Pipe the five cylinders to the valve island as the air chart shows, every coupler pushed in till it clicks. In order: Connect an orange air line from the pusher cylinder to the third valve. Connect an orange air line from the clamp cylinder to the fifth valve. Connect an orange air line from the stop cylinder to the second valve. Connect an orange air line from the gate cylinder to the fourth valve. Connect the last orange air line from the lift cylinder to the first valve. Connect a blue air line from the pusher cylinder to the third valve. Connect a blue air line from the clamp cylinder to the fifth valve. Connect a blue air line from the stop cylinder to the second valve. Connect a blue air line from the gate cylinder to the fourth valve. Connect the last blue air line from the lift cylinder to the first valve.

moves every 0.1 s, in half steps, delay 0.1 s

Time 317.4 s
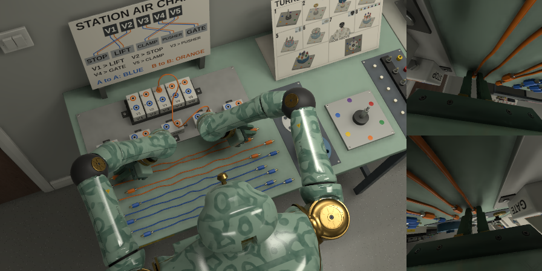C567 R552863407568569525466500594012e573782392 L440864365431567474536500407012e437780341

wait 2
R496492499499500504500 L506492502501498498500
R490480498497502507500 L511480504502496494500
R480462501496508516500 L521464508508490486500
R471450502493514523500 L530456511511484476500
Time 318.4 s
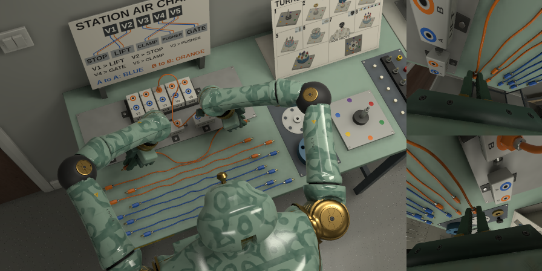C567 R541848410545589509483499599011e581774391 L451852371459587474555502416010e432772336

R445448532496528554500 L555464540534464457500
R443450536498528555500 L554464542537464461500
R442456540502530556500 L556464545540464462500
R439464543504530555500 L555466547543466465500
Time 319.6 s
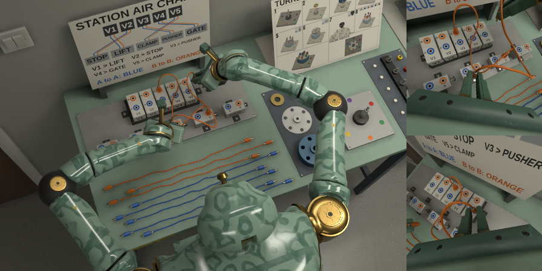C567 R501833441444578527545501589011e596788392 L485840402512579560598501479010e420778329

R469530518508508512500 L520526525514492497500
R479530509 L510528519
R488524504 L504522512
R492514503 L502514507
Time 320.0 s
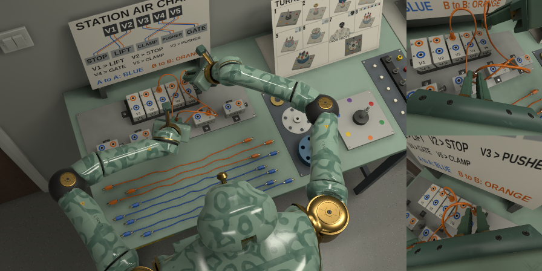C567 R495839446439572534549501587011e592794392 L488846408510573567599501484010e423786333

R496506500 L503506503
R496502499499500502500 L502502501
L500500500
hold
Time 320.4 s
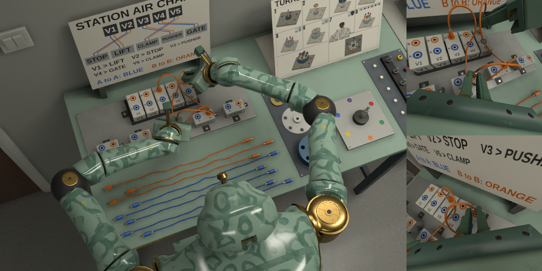C567 R494840446439572534549501587011e591795392 L488847409510573567599501484010e424787333

hold
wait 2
R501504498 L500502500
R503508499 L498506499503500499500
R503510499501500498500 L498508499
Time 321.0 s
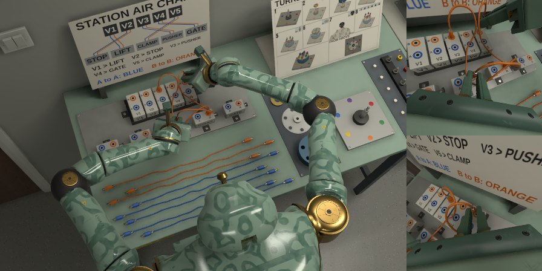C567 R494841446439571533549501587011e591795392 L488847409510573567599501484010e424787333

R501508498 L498508499
R501508498 L500508500
R501510498 L500510500
R500512500 L501512498
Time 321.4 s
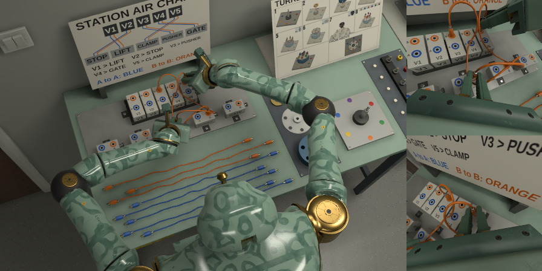C567 R494843446439572534549501587011e590796392 L488849409511573568599501484010e424789333

R500510500 L501510498
R500508500 L500510500
R500506500500500500500
hold
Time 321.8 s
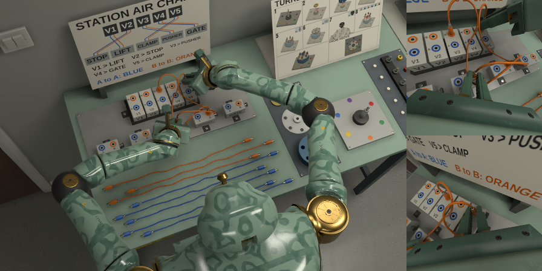C567 R494845446439572534549501587011e590797392 L488851409511572568599501484010e424791333

hold
R500512500 L500512500
R500520500 L500520500
R500524500 L500524500
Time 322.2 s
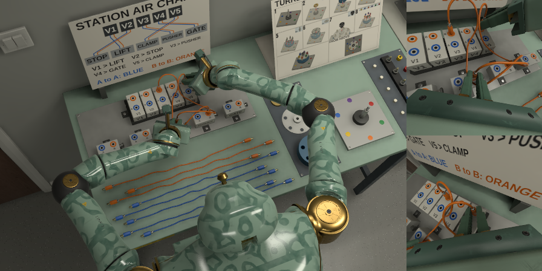C567 R494845446439571534549500587011e590798392 L488851409511572569599501484010e424791333

R500528500 L500528500
R500528500 L500526500
R500518500 L500520500
R500506500 L500508500
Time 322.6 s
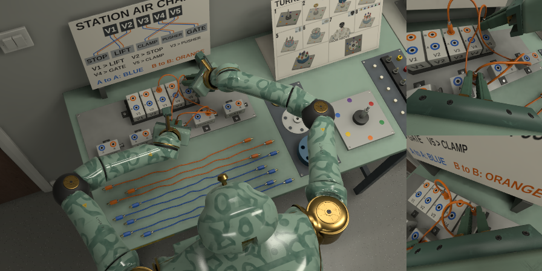C567 R494847446438570535549500587011e591799392 L488853409511571570599501484010e424793333

R500496500 L500498500e505480504
R501494498 L500496500e505482504
hold
hold
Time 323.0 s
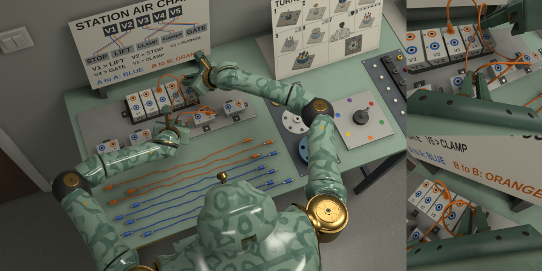C567 R494847446439572533549501587011e590798392 L488853409511573568599500484010e424791333

hold
R501494498500500500510 L500496500500500500512
hold
hold
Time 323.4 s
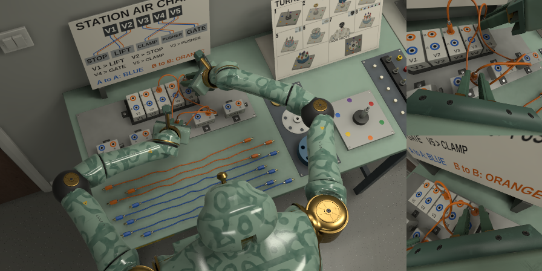C567 R494846446439572534549501587021e590798392 L488852409511573568599500484022e424791333

hold
R505498498 L500498496
R514490491 L499492491
R531480482 L498482482
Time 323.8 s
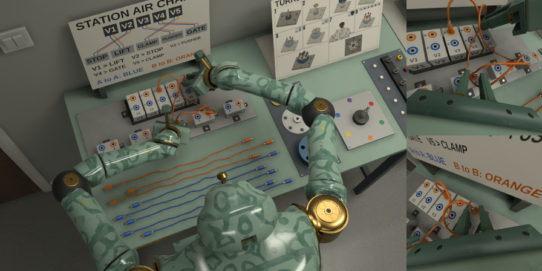C567 R495846446439572534549501587021e591798392 L488852409511573568599500484022e424790333

R549472472e558474494 L496474471499502502500
R566466461498496495500 L492470460495504502500
R578464453492492486500 L484470453486510503500
R581470452488486476500 L475478448474516507500
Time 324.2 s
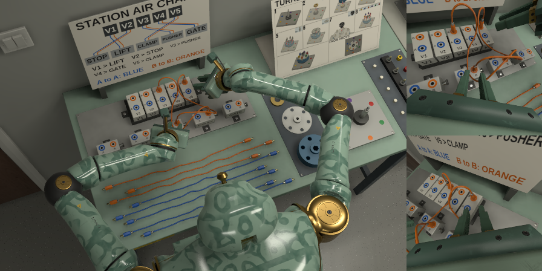C567 R506839439440574532548500588021e602793391 L486846402512575565598501481022e421786331

R579478451483478466500 L466490444463524512500
R576486452480474456500 L458500441456530515500
R576490454481472450500 L450508440452534518500
R575492456483470449500 L446510441451534522500
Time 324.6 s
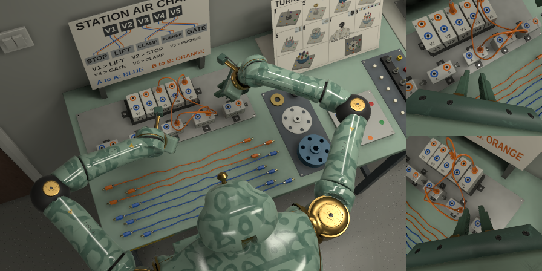C567 R523835429459590515533499594021e611785388 L478845390514591540593502463022e416776325

R575492456485470445500 L441510441449534526500
R569496454487470444500 L439512440451536528500
R557504451492470443500 L437512441454536531500
R543514448496470445500 L437510441457536535500
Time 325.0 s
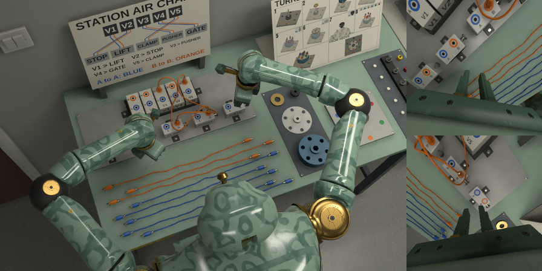C567 R538834419495600502512499599021e608777388 L465847377501600503580501440022e417772324

R530524445498470444500 L436506443460536538500
R518532443501470442500 L434506444463534541500
R511534442504470444500 L430504447464534544500
R508536445508472445500 L433506451468534545500
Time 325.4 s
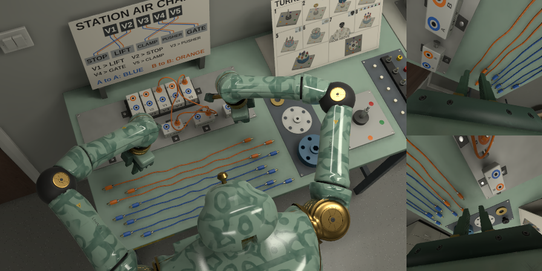C567 R544841408534594505489499599021e596771390 L451849365471593479562501421022e422768327

R506538451509472448500 L439510457471534547500
R504538461510476457500 L451516466475530542500
R504538474509480465500 L464522476483524534500
R503534482507486477500 L476524484489516524500
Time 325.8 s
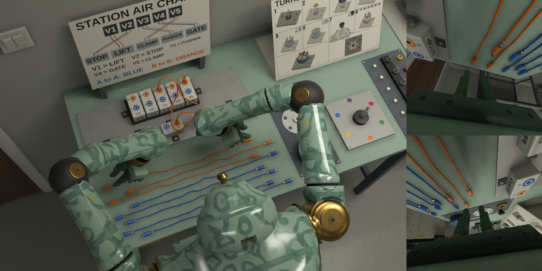C567 R545849398562576521470499595021e575770390 L439851357439575472542500409022e429766332

R502528490502494488500 L488522493495510513500e509526514
R501518496502498494500 L497516497498504506500e496524505
R501510498 L499510497e495520502
Le496512500
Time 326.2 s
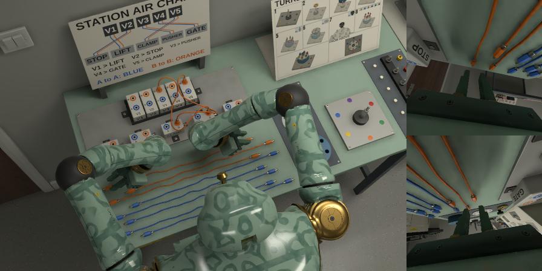C567 R545855397568569526465499594021e566774389 L437855356431568473536500407022e431771336

hold
hold
hold
R505516504499498502500 L491516501500498500500
R509530510 L484532502
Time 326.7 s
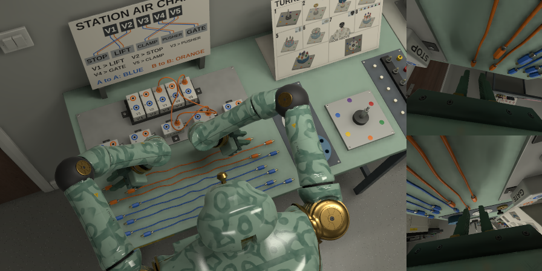C567 R545855396568569526465499594021e566775389 L437856356431568473536500407022e430772336

R510532508498498499500 L489534502500498500500e491534501
R503526503 L496526500e490530498
R501520498 L501520498e492528499
R501514498 L500514500e494526500
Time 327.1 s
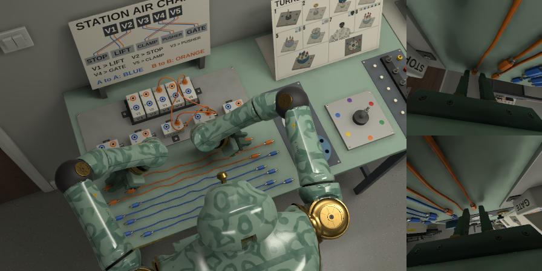C567 R547861398567569526464500593021e567780391 L435862356432568472537500407022e429779336

R500508500 L500506500
hold
hold
R500504500500500500478 L500506500501500498478
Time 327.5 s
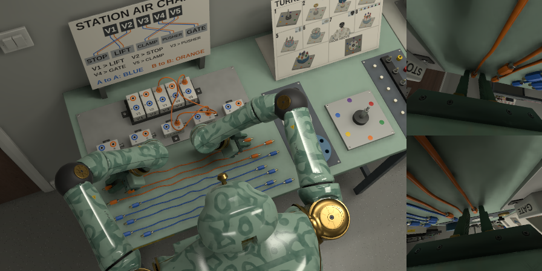C567 R547863398567569526464500593021e567782391 L435864356431567473537500407022e428781336

hold
hold
R501504503499500502500
hold
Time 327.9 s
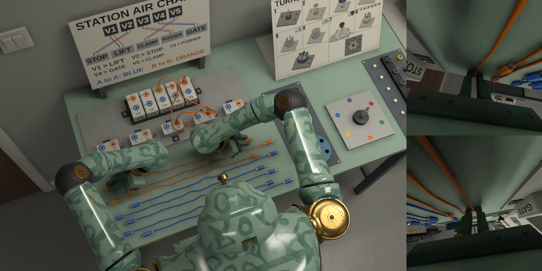C567 R547863398568569526464500593011e567782391 L435864356431567473537500407012e428782336

hold
R496492500499502502500 L504496501501498498500
R487480499498504506500 L507484503502496494500
R475462499497510514500 L511470504505492487500
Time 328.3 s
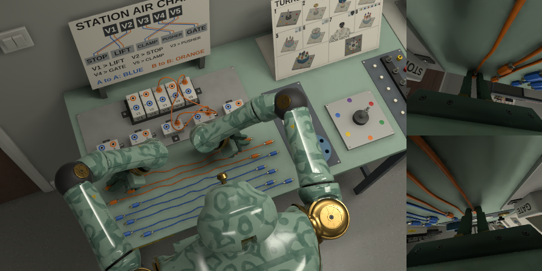C567 R546862398567570525465500594011e567781391 L435863356432568472538500408012e428781336

R464450499494518521500 L516462504510486480500
R448444506492526531500 L516462508515480472500
R435446514491532539500 L514468514520474465500
R424448518493536547500 L510470519524470460500
